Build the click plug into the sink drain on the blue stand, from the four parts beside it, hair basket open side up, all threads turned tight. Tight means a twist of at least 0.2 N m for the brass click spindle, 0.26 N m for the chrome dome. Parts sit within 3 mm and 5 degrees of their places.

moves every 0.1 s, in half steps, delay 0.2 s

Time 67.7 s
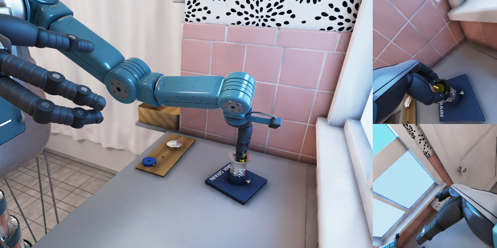C526 R474519322584533543531534411096t515488623i521606624m504606625e403563308 L542591399500600500466500406024t515474624i524435625m506434625e468546408

Lt500497500i500501500m500501500
L499500499500508500500t501490498i499504499m500503499
L500500497500540500500t502482495i499508497m500506497
L500500500499576501500t502479493i498511496m500509495
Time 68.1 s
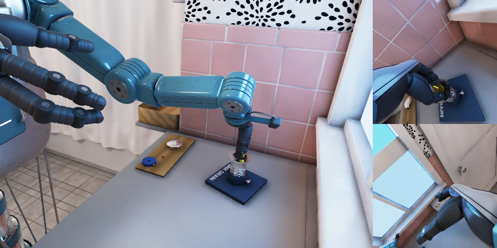C526 R474519322584533543531534411096t515488623i521606624m504606625e403563308 L542591399500600500464500407021t515473624i524438626m506437625e468547409

L501500501499594501500t502481494
L500500500500598500500t501480493i498512496m499511495
L500500500500598500500m499510496
L500500500500598500500e485510593
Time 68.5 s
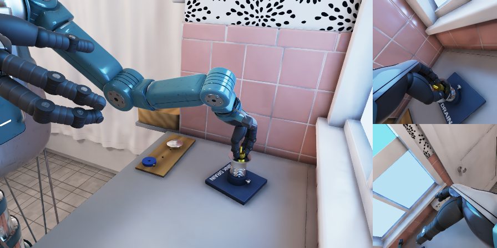C526 R474519322584533543531534411096t515488623i521606624m504606625e403563308 L542591398499600500421500438017t516470624i523438625m507438624e463556420

L500500500499598499500
L500500500497598500500
L500500500499596501500
L501500501500596500500
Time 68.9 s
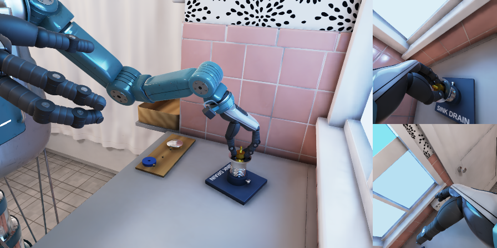C526 R474519322584533543531534412096t515488623i521606624m504606625e403563308 L542591398500600500400500505017t515470624i524438625m506438625e459560438

L500498500500598500500
L500500500499598501500
L501500501499596501500
L500498500500590500500
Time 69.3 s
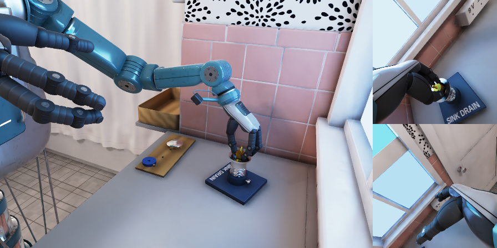C526 R474519322584533543531534411096t515488623i521606624m504606625e403563308 L542591398500600501428499569017t515470624i524439625m506438625e462553448

L500498500499560499500
hold
hold
hold
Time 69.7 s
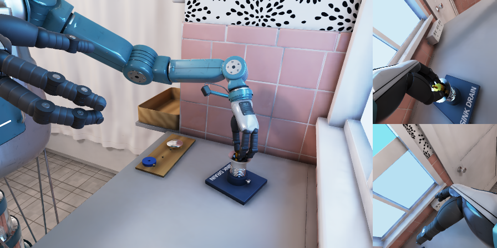C526 R474520322584533543531534411096t515488623i521606624m504606625e403563308 L542591398500600499471501596017t515470624i524439625m506438625e470544443

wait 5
L503496500500498500500t500490497i499506498m500505498
L503496500500490500500t501500500i500501500m500501500
L501498501500458500500t500501500i500499500m500499500
L501498501501422501500t500501500i500498500m500498500
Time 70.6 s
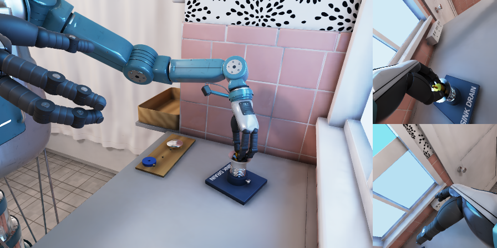C526 R474519322584533543531534411096t515488623i521606624m504606625e403563308 L542591398500600500471500596017t515470624i524438625m506438625e470544443

L499500501500404500500t500501500i500498500m500497500e456546530
L499500499500402500500t500502500i500498500m500497500
L499500499500402500500i499498500
L501500499500400500500t500501500m500498500
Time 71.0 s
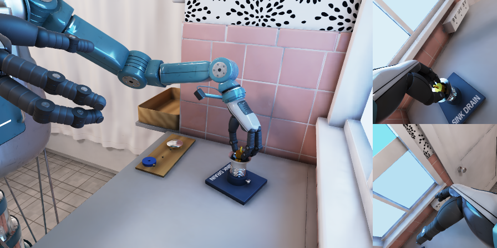C526 R474519322584533543531534411096t515488623i521606624m504606625e403563308 L542591399500600501431499572022t515473624i524436626m506436625e464551448

L501502499499400499500i500498500
L500502500500406500500m500498500
L499500499501440499500
L499500499503476500500i500499500
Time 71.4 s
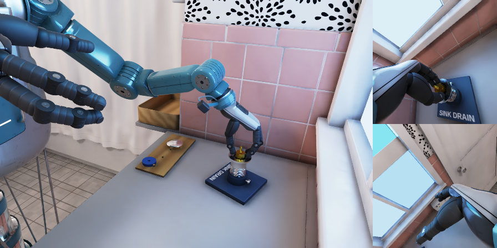C526 R474519322584533543531534411096t515488623i521606624m504606625e403563308 L542591398500600499400500509025t515474624i524434626m506434625e460558442

hold
hold
hold
hold
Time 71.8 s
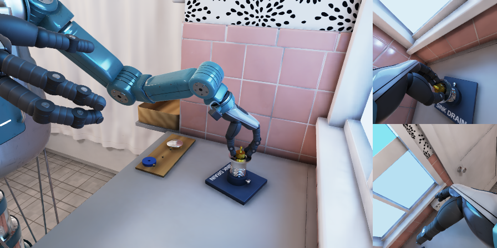C526 R474519322584533543531534411096t515488623i521606624m504606625e403563308 L542591398500600500402500482027t515474624i524432626m506432625e460559436

hold
L500502500
hold
L500502500
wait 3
Lt500496500i500506500m500504500
L500500500500502500500
Lt500496500i500506499m500504500
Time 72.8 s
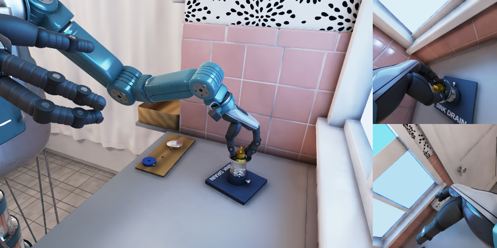C526 R474519322584533543531534411096t515488623i521606624m504606625e403563308 L542591398500600500402500482027t515474624i524432626m506432625e460559436

L501500501500502500500t500501500i500504499m500504500
Lt500501500i500501500m500502500
L500500500500508500500t500492498i499504499m500502499
L500500500500536500500t501482495i498508497m500505497
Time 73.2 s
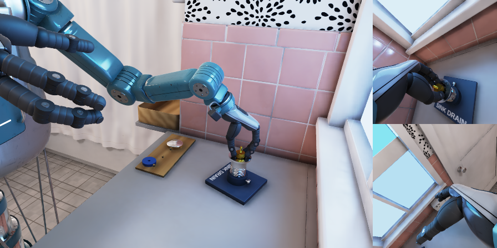C526 R474519322584533543531534411096t515488623i521606624m504606625e403563308 L542591398500600500401500483020t515472624i524437625m506436625e460559437

L500500500500568500500t502480494i498509497m500506497
L500500500500584500500t501484496i499508498m500505498
L501500501497588500500t501483495i499509498m500506498
L501500501499588501500t501481494i499510497m500507497
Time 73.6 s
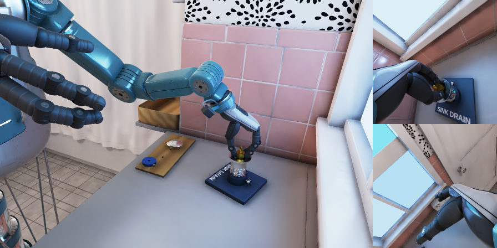C526 R474519322584533543531534411096t515488623i521606624m504606625e403563308 L542591398500600501400500509017t516470624i524438625m506438624e460558442

L501500499500584500500t501480493i498511496
L501500499499572499500t501478493i498512496m500509497
L501500501499558499500
L503500500500550500500
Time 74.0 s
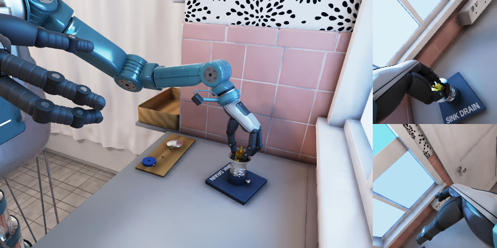C526 R474519322584533543531534411096t515488623i521606624m504606625e403563308 L542591398500600501424499565017t516470624i524439625m506438624e463552449

L501500499500546500500
L501500499500530500500
hold
hold
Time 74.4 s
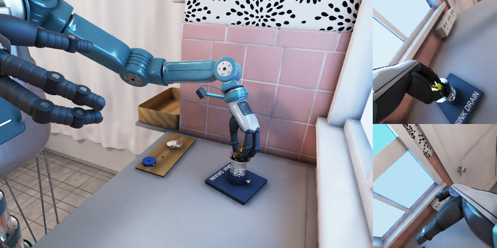C526 R474519322584533543531534411096t515488623i521606624m504606625e403563308 L542591398500600500454500589016t517470624i525439625m506438625e467547446

hold
L501500499500498500500t499489497i499506498m500504498
L501500499500490500500t500499500i500500501m500501500
L500500500500454500500t500501500i500499500m500499500
L500502500501416501500t500501500i500498500m500498500
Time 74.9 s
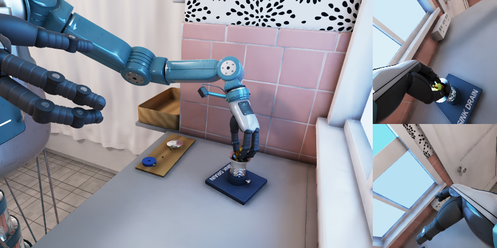C526 R474519322584533543531534411096t515488623i521606624m504606625e403563308 L542591398500600500458500591017t517470624i525439625m507438625e468546446

L500502500500396500500t501501499i500497499m500498499e464542510
L500502500499392499500t501502500i500497500m500498500
L501500499499388499500t501503500i500496500m500497500
L501500499500388500500i500496500
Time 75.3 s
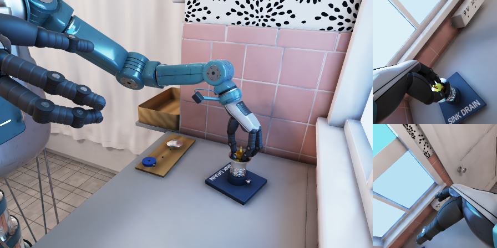C526 R474519322584533543531534411096t515488623i521606624m504606625e403562308 L542591398500600501419499559021t516473624i525437625m507436625e462552449

L501500499500388500500t500501500i500496500
L500500500500388500500t499499500
L500502500501388501500t499499500i499499500
L499500499503392500500m500499500
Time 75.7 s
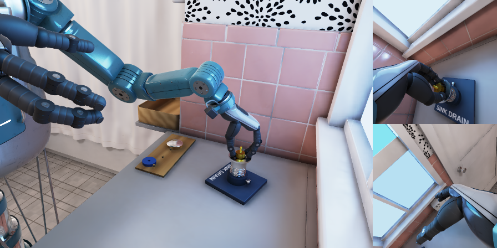C526 R474519322584533543531534411096t515488623i521606624m504606625e403563308 L542591398500600499401500483027t517475624i525433625m507433625e460558437

L497500497503428500500
hold
Lt499500500
L500500500501500501500
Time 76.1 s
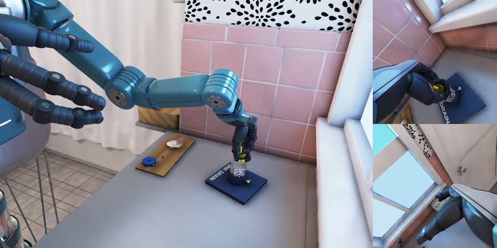C526 R474519321584533542531534411096t515488623i521606624m504606625e403562308 L542591398501600500436500423027t516474624i524432625m507433625e464554418

hold
hold
Lt500495500i500505500m500504500
hold
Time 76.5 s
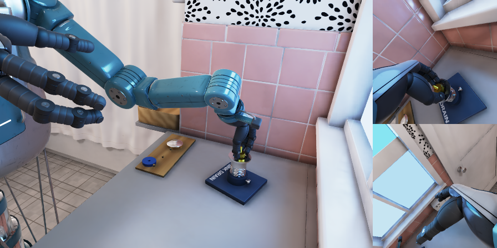C526 R474519322584533543531534411096t515488623i521606624m504606625e403563308 L542591398500600500438500422028t515474624i524432625m507432625e465554417

L500500500500502500500t500495500i500505500m500504500
Lt499500500i500505500m500505500
Lt500501500i500505500m499500500
Lt500498500i500501500m499500500
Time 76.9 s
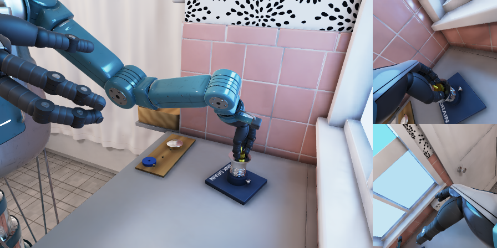C526 R474519322584533543531534411096t515488623i521606624m504606625e403563308 L542591398500600500437500422021t515471625i524436625m507435625e464554417

Lt501483495i498505498m499506497
L499500499500502500500t503472490i498510496m500512495
Lt502476491m500510496
L501500501500504500500t502474490i498512495m500512495
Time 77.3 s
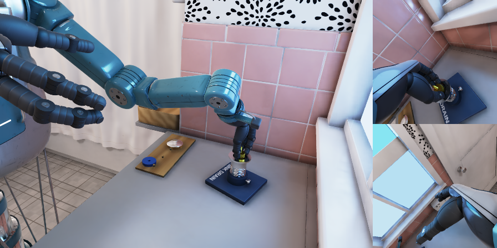C526 R474519322584533543531534411096t515488623i521606624m504606625e403563308 L542591398500600500437500422019t515471625i524438626m506437625e464554417

L501500501500512500500
L501500501500522500500t502473489i497513495
L500500500500528500500t503470487i497514495m499514494
L501500501500530500500t503467485i497516494m499516493
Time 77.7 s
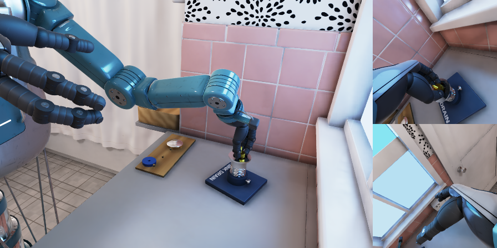C526 R474519322584533543531534411096t515488623i521606624m504606625e403563308 L542591398500600500434500425016t516469624i524439625m506437625e464554419

L501500501500530500500t503465484i497517493m499516492
L501500501500530500500
L501500501500530500500
L501500501497530500500e497504536
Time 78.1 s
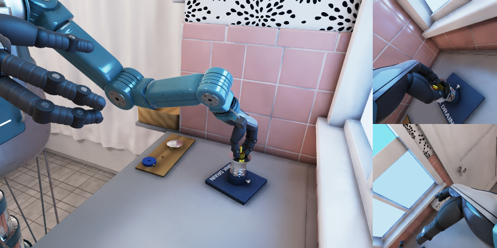C526 R474519322584533543531534411096t515488623i521606624m504606625e403563308 L542591398500600501420500441016t516469624i523438625m506438625e462557424

L501500501497530500500
L501498501500530500500
L501498501500530500500
L501500501500530500500
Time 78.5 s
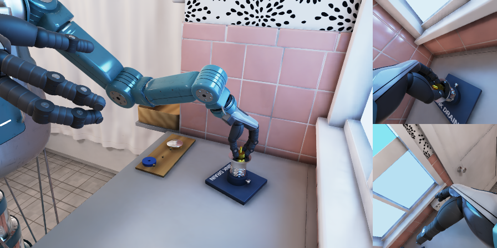C526 R474519322584533543531534411096t515488623i521606624m504606625e403563308 L542591398500600500409500459016t516469624i523438625m505438624e461558431

L501498501500530500500
L503498500500528500500
L503498500500518500500
Lt500465484m500515493
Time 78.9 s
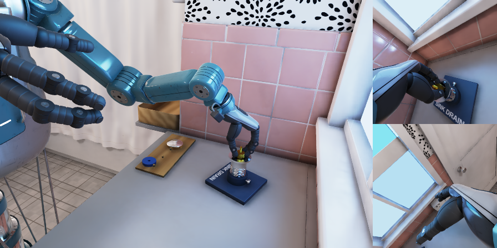C526 R474519322584533543531534411096t515488623i521606624m504606625e403563308 L542591398500600500402500479015t517469624i523438625m505438624e460559436

hold
hold
L503498500499502499500
L503500500499506499500t499465484
L503498500500516500500
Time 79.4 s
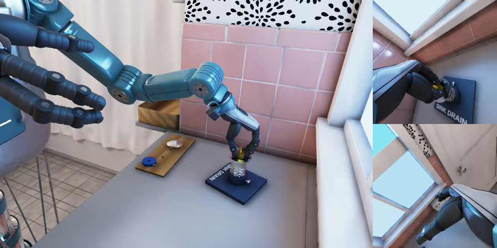C526 R474519322584533543531534411096t515488623i521606624m504606625e403563308 L542591398500600500401500487015t518469624i523438625m505439624e460559438

L503498500500526500500
L503498500500520500500t498465484
hold
hold
